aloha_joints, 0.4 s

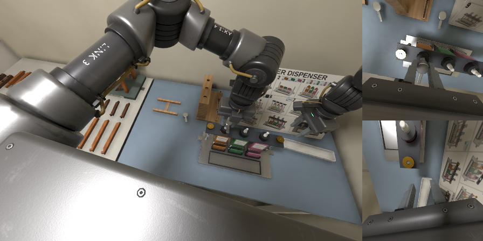R joints 102 44 -115 105 -72 4 40, 505 -333 174, 0 0 -100, 94 35 0, 36. L joints 101 -11 -108 89 -70 11 15, 449 -71 184, 0 0 -100, 8 -100 0, 25. Torso joints 797. Base. Camera 116 20 678, 50 15 -85, 29 -96 0
[1.756, -0.200, -1.881, 1.554, -1.224, 0.185, 0.265, 0.23, 1.777, 0.772, -2.002, 1.836, -1.253, 0.070, 0.690, 0.33, 0.797, 0.000, 0.000, 0.000]

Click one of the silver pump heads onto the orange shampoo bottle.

[1.743, -0.206, -1.892, 1.545, -1.219, 0.173, 0.261, 0.00, 1.777, 0.772, -2.002, 1.833, -1.252, 0.071, 0.688, 0.33, 0.797, 0.000, 0.000, 0.000]
